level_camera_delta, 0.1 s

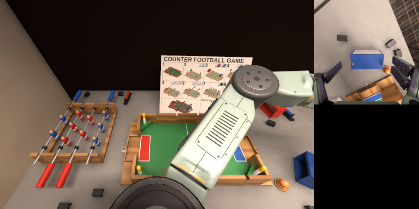R 571 444 154, -1 100 0, -53 0 -85, 120. Base. Head 0 46. Camera 547, 0 72 69, 100 0 0

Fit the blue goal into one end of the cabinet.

R500500500500500500500 E500499
